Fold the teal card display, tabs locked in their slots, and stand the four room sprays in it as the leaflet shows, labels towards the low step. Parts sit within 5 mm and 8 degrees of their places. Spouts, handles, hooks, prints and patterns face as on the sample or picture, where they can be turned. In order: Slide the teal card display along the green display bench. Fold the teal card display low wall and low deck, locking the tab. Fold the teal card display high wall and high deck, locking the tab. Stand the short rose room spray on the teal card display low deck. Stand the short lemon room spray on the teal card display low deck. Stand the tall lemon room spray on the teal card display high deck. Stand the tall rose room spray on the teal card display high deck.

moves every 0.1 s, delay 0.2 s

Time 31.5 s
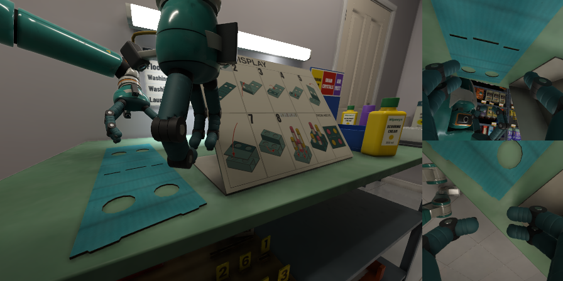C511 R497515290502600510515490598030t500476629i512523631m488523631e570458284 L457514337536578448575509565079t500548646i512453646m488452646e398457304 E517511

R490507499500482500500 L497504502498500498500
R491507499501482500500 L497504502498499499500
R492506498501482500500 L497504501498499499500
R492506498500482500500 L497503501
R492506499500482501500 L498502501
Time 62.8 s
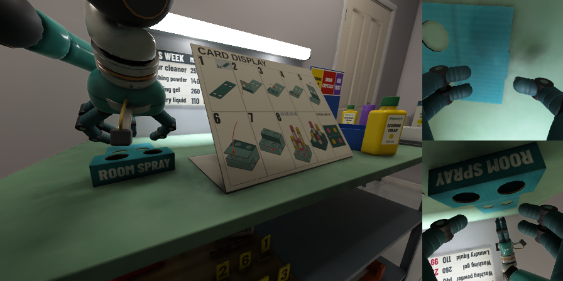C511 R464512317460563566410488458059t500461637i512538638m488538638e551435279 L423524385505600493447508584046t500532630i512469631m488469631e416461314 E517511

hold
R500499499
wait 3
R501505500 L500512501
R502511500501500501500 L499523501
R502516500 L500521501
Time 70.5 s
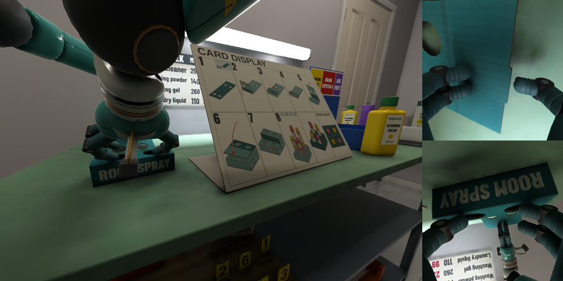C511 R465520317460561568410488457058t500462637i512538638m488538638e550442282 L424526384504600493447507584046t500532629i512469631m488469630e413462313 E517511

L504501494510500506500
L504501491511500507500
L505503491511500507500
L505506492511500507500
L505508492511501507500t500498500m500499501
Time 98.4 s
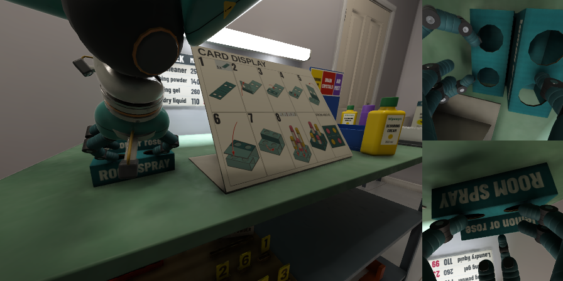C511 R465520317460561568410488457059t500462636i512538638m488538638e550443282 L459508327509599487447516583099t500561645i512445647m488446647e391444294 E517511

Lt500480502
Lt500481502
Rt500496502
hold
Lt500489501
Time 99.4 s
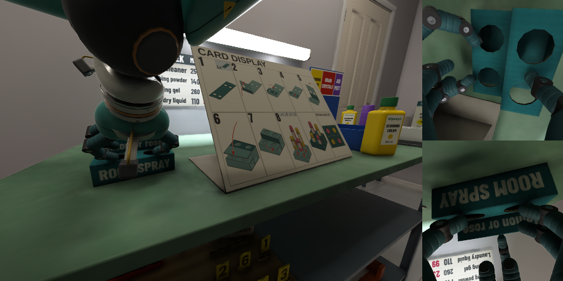C511 R465520317460561568410488457058t500462636i512538638m488538638e550443282 L459508327510598485448518583086t500549647i512445647m488446647e391444294 E517511

L496493506500500500500t500501499
L491495515506500504500t500508499
L488500520510500507500t500508499
L489505519511500507500t500507499
L490508517510500506500
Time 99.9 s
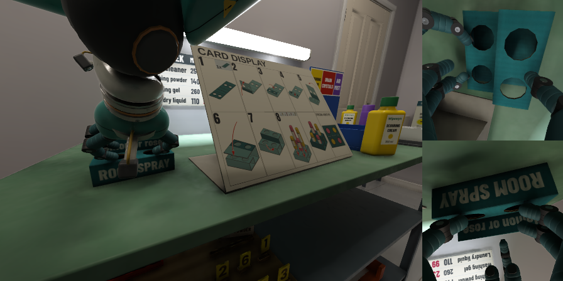C511 R465520317460561568410488457058t500462636i512538638m488538638e550442282 L456505332505599491447510584090t500552646i512445646m488446647e391444294 E517511

L489508517510500506500
L491508515508500505500
L494508511504500503500
L496509507
L497509505
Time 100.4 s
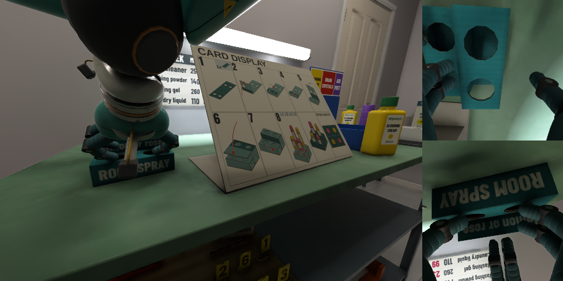C511 R465520317460561568410488457058t500462636i512538638m488538638e550443282 L451509340496600507447492584093t500556645i512445646m488446647e391444295 E517511

L497508505
L496509507
Rt500496502 L495510508i500503501m500503501
L495510508501500501500
Rt500496502 Li500508502m500508502
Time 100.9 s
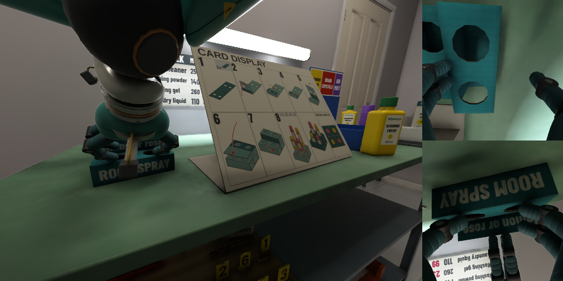C511 R465520317460561568410488457058t500462636i512538638m488538638e550443282 L450511342497600505447494585099t500555645i512440645m488440645e391445295 E517511

L496509505i500510502m500510502
Li500512502m500512502
Li500513502m500513502
L498507503i500515503m500514503
L500504500i500516503m500515503
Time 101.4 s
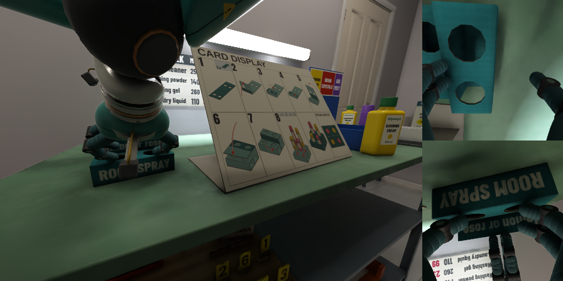C511 R465520317460561568410488457058t500462636i512538638m488538638e550443282 L449511343498600504448495585100t500556645i512439645m488439645e391446295 E517511

Ri500500501 L501499498i500516503m500516503
L500492498i500514502m500514502
L500490499i500510501
L500493500i500506500
Li500497499m500500499
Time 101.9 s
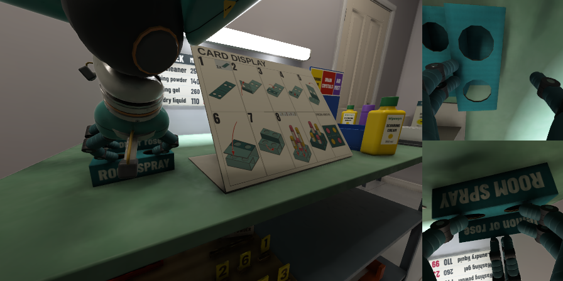C511 R465520317460561568410488457058t500462636i512538638m488538638e550442282 L450507341496600506447493585084t500556645i512454648m488454648e391444294 E517511

Li500492499m500496499
Li500491499m500491499
Ri500499501 Li500493499m500491499
hold
hold
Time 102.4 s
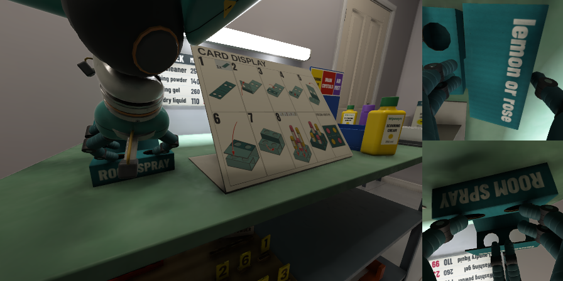C511 R465520317460561568410488457058t500462636i512538638m488538638e550443282 L450507341496600507447492585091t500556645i512447647m488449647e391444294 E517511

L499499503496500498500
L498498505493500496500e502497501
L497497506491500494500
L497497506492500494500
L499501502495500497500
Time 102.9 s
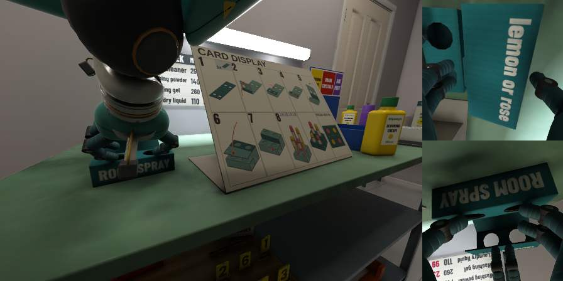C511 R465520317460561568410488457058t500462636i512538638m488538638e550443282 L450505342501600498447502585093t500556645i512446646m488446646e392444295 E517511

L502503498
L504505494
Rt500495503 L505507492
L504508493
L504508494
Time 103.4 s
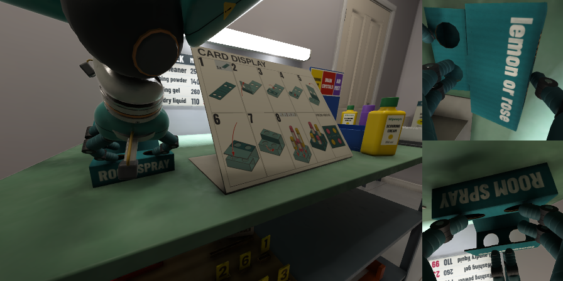C511 R465520317460561568410488457058t500462636i512538638m488538638e550443282 L451507340504600494447507585093t500556645i512446646m488446646e392444295 E517511

Ri500499501 L502506497499500500500
hold
Lt500498500
Rt500495502 Lt500498501
hold
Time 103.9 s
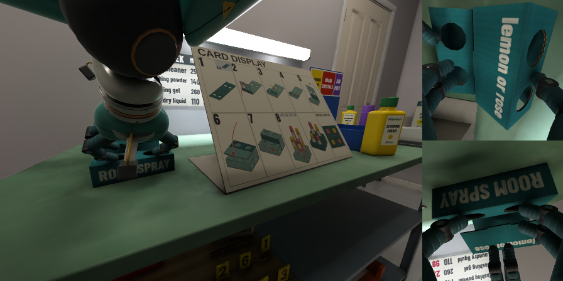C511 R465520317460561568410488457058t500462637i512538638m488538638e550443282 L452508338503600494447507585094t500557645i512446646m488446646e391445295 E517511

Lt500498501
hold
hold
hold
L498503503497500498500t500498500
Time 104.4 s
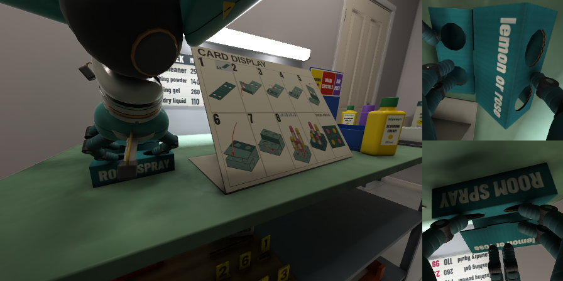C511 R465520317460561568410488457058t500462637i512538638m488538638e550443282 L452508338503600494447507585093t500556646i512446646m488446646e391445295 E517511

L497503505494500496500
Rt500495501i500499500 L497503506493500496500
L497503505494500496500
L500503500495500497500
L503502495
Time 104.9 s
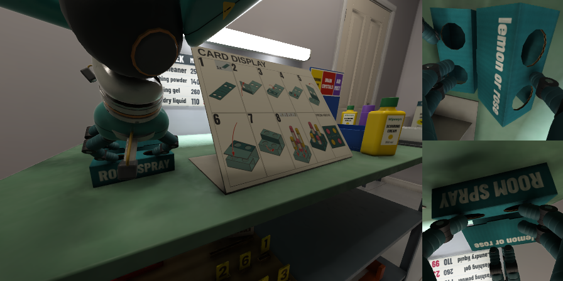C511 R465520317460561568410488457059t500462636i512538638m488538638e550443282 L451509340509599487448516584092t500555645i512446646m488446646e392446296 E517511

Rt500496502 L505501492497500499500
Ri500500501 L505500492
L505501493498500499500
L505501492498500499500
L505502492
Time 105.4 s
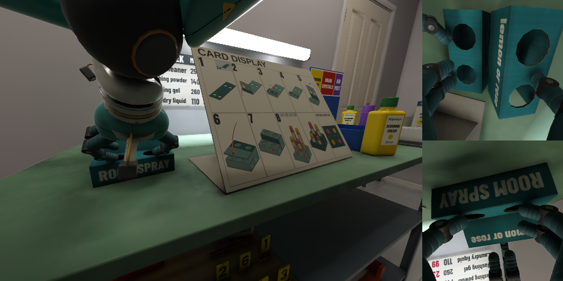C511 R465520317460561568410488457059t500462636i512538638m488538638e550443282 L454508336510598484448519583093t500556645i512446646m488446646e392446295 E517511

L505502493498500499500
L505502493
L504503493t500498501
L502503496
hold
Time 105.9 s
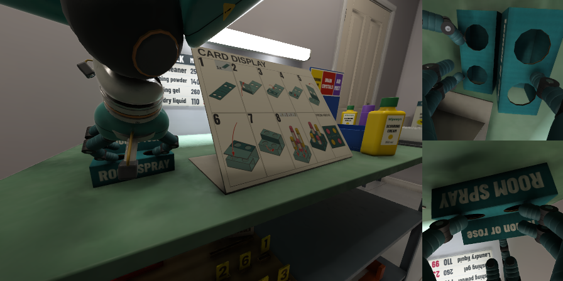C511 R465520317460561568410488457059t500462636i512538638m488538638e550443282 L456507331510598484448519583093t500556645i512446646m488446646e391445295 E517511

hold
hold
Rt500497503
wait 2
Ri500499501 L499503502
Rt500496502
L499503502
Lt500500499
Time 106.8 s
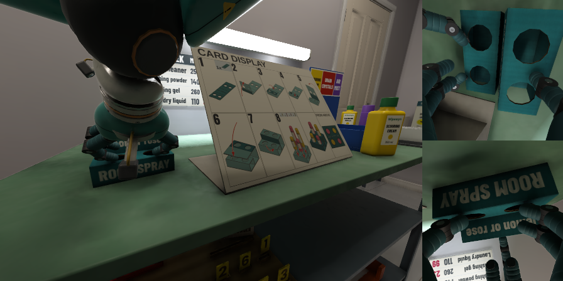C511 R465520317460561568410489458058t500463637i512538638m488538638e550443282 L456507331510598483448520583092t500555646i512446646m488446646e391445295 E517511

hold
Rt500496502
L499502502
Lt500500501
hold
Rt500495501i500498500 Lt500500501
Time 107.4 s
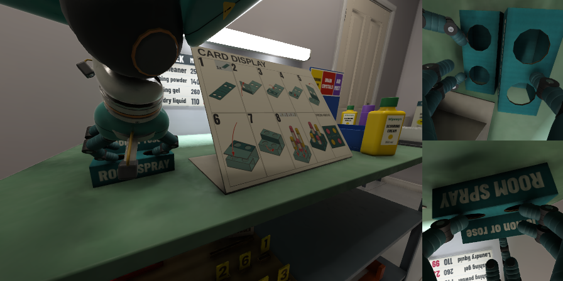C511 R465520317460561568410488457058t500463637i512538638m488538638e550443282 L456507331511598483448520583093t500555645i512446646m488446646e391445295 E517511

L500503501
L500504501
Ri500499501
Rt500496502i500499501
hold
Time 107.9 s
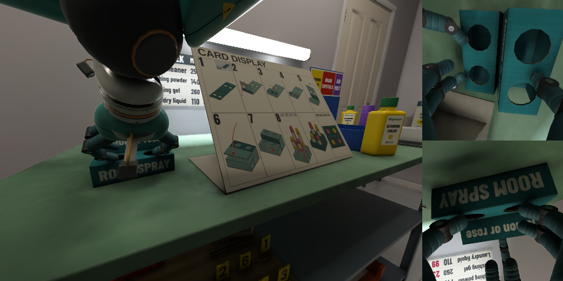C511 R465520317460561568410488457059t500462636i512538638m488538638e550443282 L456507331510598483448519583093t500556646i512446646m488446646e391445295 E517511

hold
L500505500
L500506500
hold
Lt500499500
hold
Rt500497502
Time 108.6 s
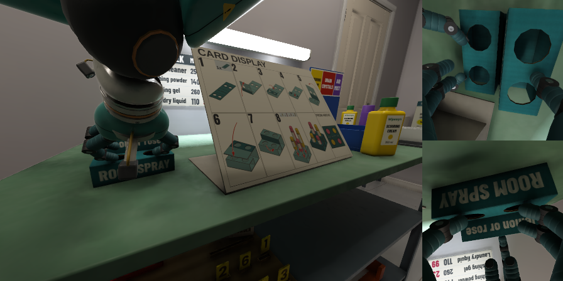C511 R465520317460561568410488457058t500462636i512538638m488538638e550443282 L456508331510598484448519583093t500556645i512446646m488446646e391445295 E517511

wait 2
Ri500499501 L500505500t500498501
L501505499
L501505497
L502505497
L501505498
hold
Lt500497501
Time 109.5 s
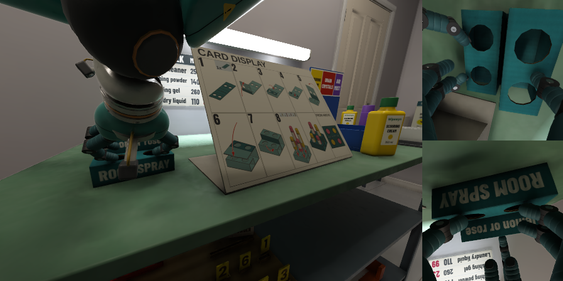C511 R465520317460561568410488457058t500462636i512538638m488538638e550443282 L457508330510598484448519583094t500556645i512446646m488446646e391445295 E517511

hold
hold
hold
L500507500
L500508499t500499500
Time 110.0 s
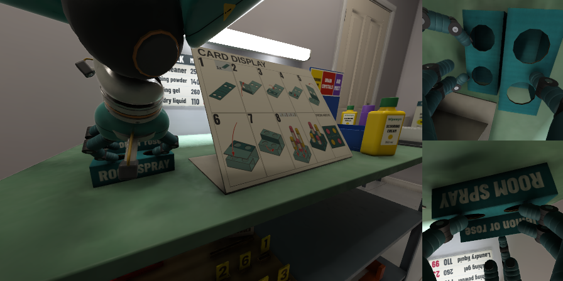C511 R465520317460561568410488457058t500462636i512538638m488538638e550443282 L457508330510598484448519583092t500555646i512446646m488446646e391445295 E517511

L500509499
L500510499
Rt500497502
Lt500501501
Ri500498501
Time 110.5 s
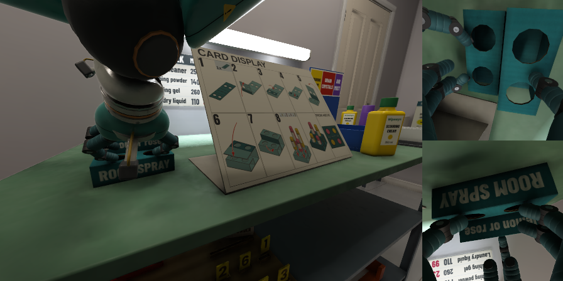C511 R465520317459561568410488457058t500462636i512538638m488538638e550443282 L458508330510598485448518583091t500554645i512446646m488446646e391445295 E517511

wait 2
L498510502t500502501
L498510503
L498510503
Lt500502500
hold
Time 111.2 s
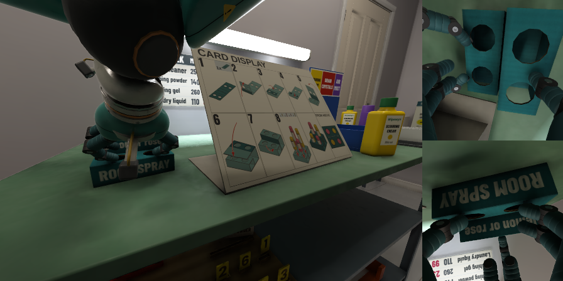C511 R465520317460561568410488457058t500462636i512538638m488538638e550443282 L457508330510599486448517583092t500555646i512446646m488446646e391445295 E517511

hold
Rt500496502
hold
Lt500496502
hold
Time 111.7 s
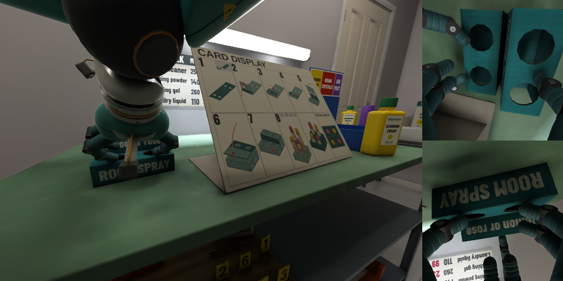C511 R465520317460561568410488457058t500462636i512538638m488538638e550443282 L457508330509599486448517583097t500560645i512446646m488446646e391445295 E517511

Ri500498500 L499508500t500494502
L499507500t500493502
Lt500492502
hold
L500508500t500492501
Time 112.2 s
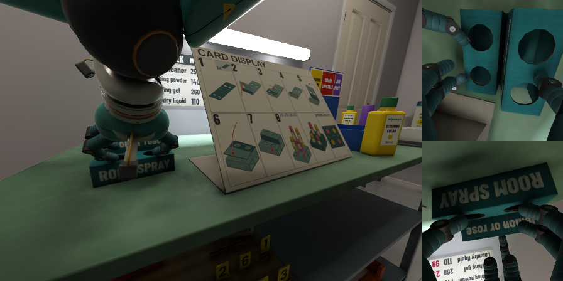C511 R465520317460561568410488457058t500462636i512538638m488538638e550443282 L457508330509599486448517584096t500559646i512446646m488446646e391445295 E517511

hold
hold
hold
hold
hold
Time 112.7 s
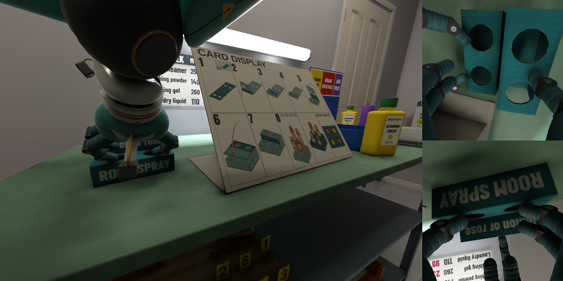C511 R465520317460561568410488457058t500462637i512538638m488538638e550443282 L457508330510598485448518583090t500553646i512446646m488446646e391445295 E517511

Lt500501500
Lt500502500
Lt500503500
L499506501t500504500
L498505502t500505500
L497505504t500505500
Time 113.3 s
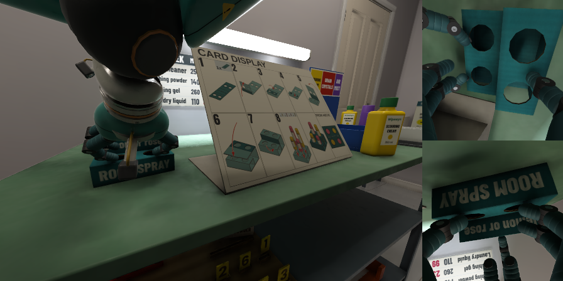C511 R465520317460561568410488457058t500462636i512538638m488538638e550443282 L457508330510598485448518583088t500551646i512446646m488446646e391445295 E517511

L497505504t500505500
hold
Rt500496501
Lt500501501
hold
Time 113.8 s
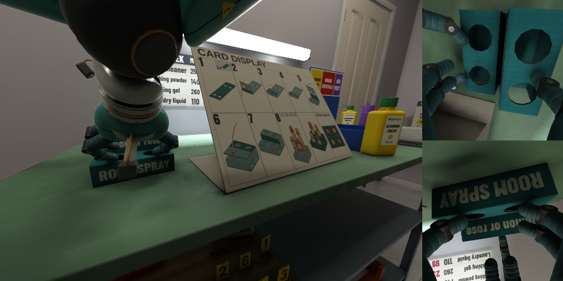C511 R465520317460561568410488457058t500462636i512538638m488538638e550443282 L457508331510598484448519583095t500558645i512446646m488446646e391445295 E517511

Lt500499501
Lt500497501
Rt500497502
Ri500499500 Lt500496501
L500504500t500495501
Ri500499501 L499503501t500494501
L499502501
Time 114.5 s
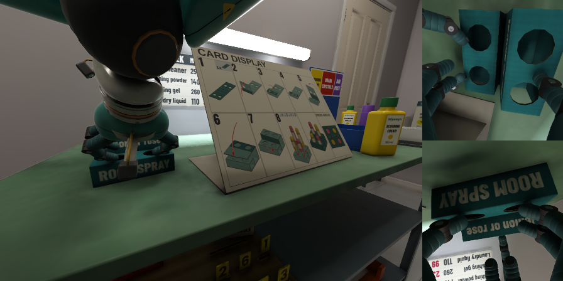C511 R465520317460561568410488457058t500462636i512538638m488538638e550443282 L456508331510598484448519583097t500559646i512446646m488446646e391445295 E517511

Lt500496500
Lt500497500
hold
hold
Lt500499500
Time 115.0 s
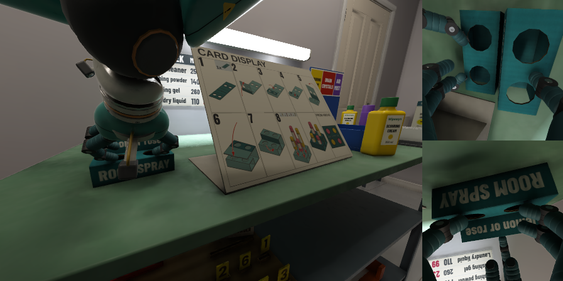C511 R465520317460561568410488457058t500462636i512538638m488538638e550443282 L456507331511598483448520583091t500554646i512446646m488446646e391445295 E517511

Ri500498501
L499503502
Lt500501500
L499504502t500501500
L499504501
Lt500501500
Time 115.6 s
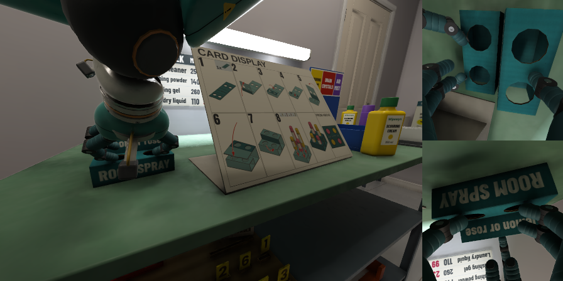C511 R465520317460561568410488457058t500462636i512538638m488538638e550443282 L456507331511598483448520583091t500554646i512446646m488446646e391445295 E517511

Lt500501500
Lt500501500
Lt500501500
hold
hold
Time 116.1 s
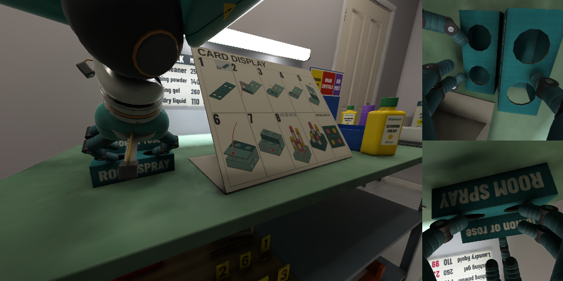C511 R465520317459561568410488457058t500462636i512538638m488538638e550443282 L456507331510598484448520583093t500556645i512446646m488446646e391445295 E517511

L499505501
hold
L500505500t500500501
hold
hold
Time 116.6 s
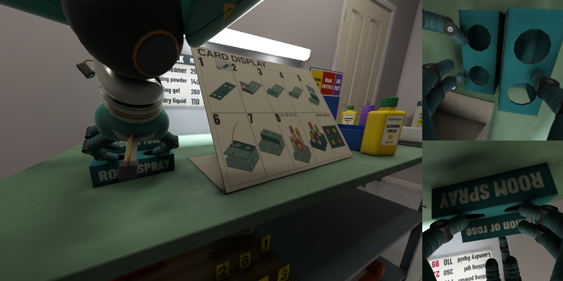C511 R465520317459561568410488457058t500462636i512538638m488538638e550443282 L456508331510598484448519583094t500557645i512446646m488446646e391446295 E517511

Rt500497502
hold
L499505501
hold
L498503502t500498500
L498502503
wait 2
L500503500t500499501
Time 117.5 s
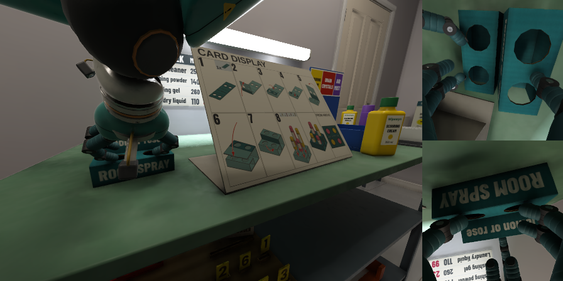C511 R465520317459561568410488457058t500462636i512538638m488538638e550443282 L456507332510598484448519583093t500556645i512446646m488446646e391446295 E517511

hold
hold
hold
L500504500
L500505499
L500505499
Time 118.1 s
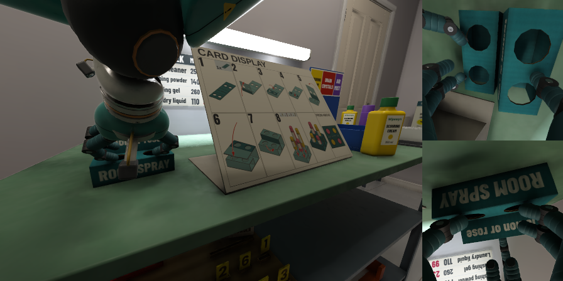C511 R465520317460561568410488457058t500462636i512538638m488538638e550443282 L456507332510598483448520583093t500556646i512446646m488446646e391445295 E517511

L500506500
Lt500498500
hold
Lt500499500
hold
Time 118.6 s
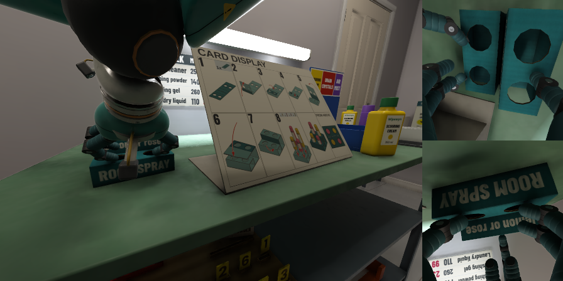C511 R465520317460561568410488457058t500462636i512538638m488538638e550443282 L456508331510598484448519583093t500556646i512446646m488446646e391446295 E517511

Lt500499500
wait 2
L500506500
L500507499
L501508498
L501508498
Lt500497501
hold
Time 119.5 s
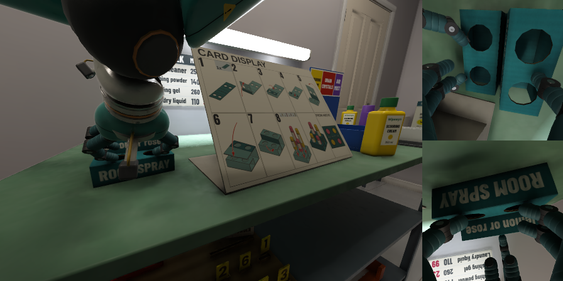C511 R465520317460561568410488457058t500462636i512538638m488538638e550443282 L457508331510598485448518583095t500558645i512446646m488446646e391446295 E517511

hold
Lt500495502
Lt500494502
hold
hold
Ri500497500 L500508500496500498500t500493501
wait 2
Lt500493501
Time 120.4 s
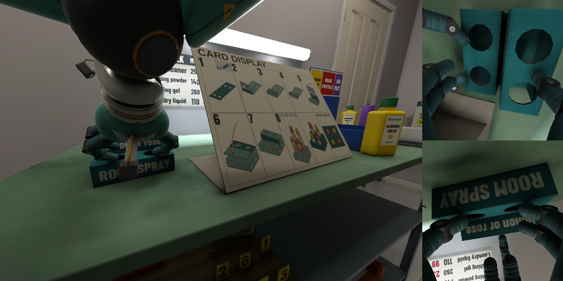C511 R465520317460561568410488457058t500462636i512538638m488538638e550443282 L457508331510598485448518583094t500557645i512446646m488446646e391446295 E517511

hold
Ri500497501 L500508499t500493502
L500508498
L501508498
hold
Rt500498502 Lt500492501
hold
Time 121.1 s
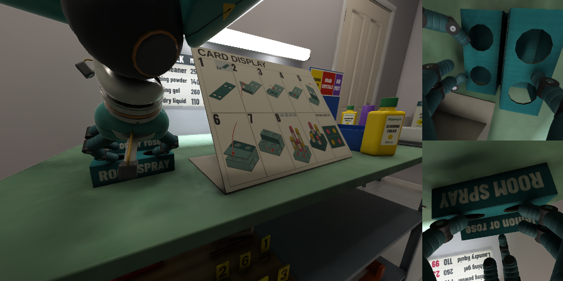C511 R465520317460561568410488457058t500462636i512538638m488538638e550443282 L457508330510598486447517583094t500557646i512446646m488446646e391446295 E517511

hold
Ri500498500 Lt500491501
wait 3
Rt500497502
Lt500491501
hold
hold
L501509497
L502509496
L502509496t500490501
Ri500497501 Lt500489501
Lt500488501
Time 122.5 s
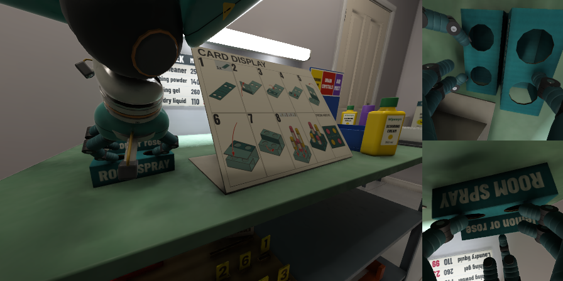C511 R465520317460561568410489458058t500462636i512538638m488538638e550443282 L457508330510599486447517583096t500559645i512446646m488446646e391446295 E517511

Lt500487501
hold
Ri500497500 Lt500487501
Lt500487501
Lt500486502
hold
L501509496
Rt500497501 L502510496t500486502
hold
Lt500485502
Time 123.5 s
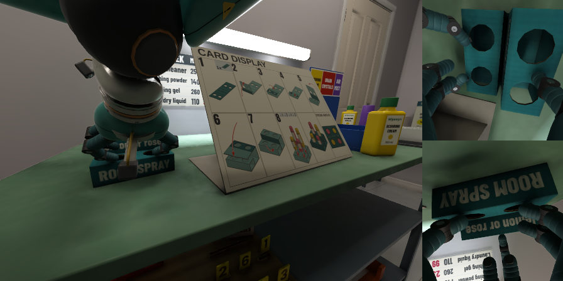C511 R465520317460561568410489457058t500462637i512538638m488538638e550443282 L458508330509599486448517584095t500558645i512446646m488446646e391445295 E517511

hold
Rt500497502 Lt500484501
hold
hold
Ri500498501 Lt500484501
hold
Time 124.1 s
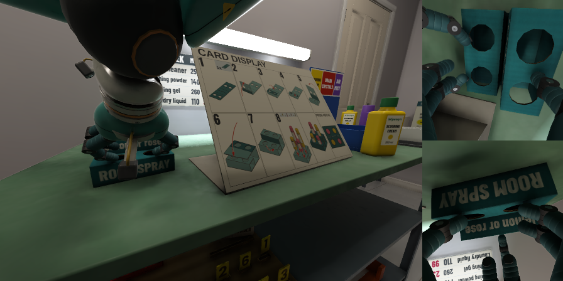C511 R465520317460561568410488457059t500462636i512537638m488538638e550443282 L458508330509599487447516584094t500556645i512446646m488446646e391445295 E517511

Lt500485502
Lt500486502
Rt500498502
L501510497t500488501
L501509498t500489501
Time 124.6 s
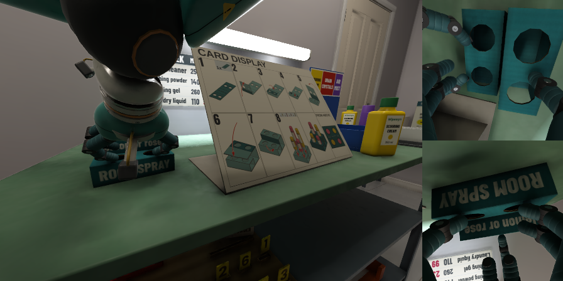C511 R465520317460561568410488457058t500462636i512538638m488538638e550443282 L458508330509599486447516584091t500553646i512446646m488446646e391445295 E517511

L500506500t500490501
Ri500498500 L499501501
L499494501t500492501e501496499
L499489501t500495500
L499491502t500506499
Lt500509499
